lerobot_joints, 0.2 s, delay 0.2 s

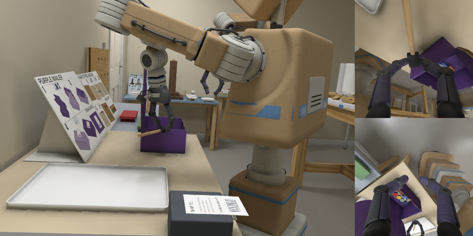R joints 137 29 -117 109 -74 35 -17, 370 -235 211, 0 0 -100, -100 -5 0, 23, tips 0 -20 146, 0 19 146. L joints 116 35 -107 126 -62 15 -3, 319 164 113, -3 -24 -97, 99 -10 -1, 20, tips 0 18 146, 0 -19 146. Torso joints 441. Base. Camera -312 954 346, 58 -79 -19, -80 -60 6
{"right_j1.pos": 137.0, "right_j2.pos": 28.8, "right_j3.pos": -117.3, "right_j4.pos": 109.2, "right_j5.pos": -73.7, "right_j6.pos": 35.0, "right_j7.pos": -16.8, "right_grip.pos": 18, "right_thumb_x.pos": 0.0, "right_thumb_y.pos": -20.2, "right_thumb_z.pos": 146.3, "right_index_x.pos": 0.0, "right_index_y.pos": 19.5, "right_index_z.pos": 146.2, "left_j1.pos": 115.8, "left_j2.pos": 35.5, "left_j3.pos": -107.1, "left_j4.pos": 125.5, "left_j5.pos": -62.4, "left_j6.pos": 15.3, "left_j7.pos": -3.4, "left_grip.pos": 16, "left_thumb_x.pos": 0.0, "left_thumb_y.pos": 18.4, "left_thumb_z.pos": 145.9, "left_index_x.pos": 0.0, "left_index_y.pos": -18.6, "left_index_z.pos": 145.9, "t1.pos": 441.2, "forward.pos": 0.0, "left.pos": 0.0, "turn_left.pos": 0.0}

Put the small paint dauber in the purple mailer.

{"right_j1.pos": 137.0, "right_j2.pos": 28.8, "right_j3.pos": -117.3, "right_j4.pos": 109.3, "right_j5.pos": -73.7, "right_j6.pos": 35.0, "right_j7.pos": -16.8, "right_grip.pos": 18, "right_thumb_x.pos": 0.0, "right_thumb_y.pos": -20.2, "right_thumb_z.pos": 146.3, "right_index_x.pos": 0.0, "right_index_y.pos": 19.8, "right_index_z.pos": 146.3, "left_j1.pos": 113.6, "left_j2.pos": 22.1, "left_j3.pos": -103.8, "left_j4.pos": 112.5, "left_j5.pos": -63.0, "left_j6.pos": 12.5, "left_j7.pos": 14.8, "left_grip.pos": 4, "left_thumb_x.pos": 0.0, "left_thumb_y.pos": 12.0, "left_thumb_z.pos": 143.7, "left_index_x.pos": 0.0, "left_index_y.pos": -9.6, "left_index_z.pos": 143.9, "t1.pos": 441.2, "forward.pos": 0.2, "left.pos": 0.0, "turn_left.pos": 0.0}
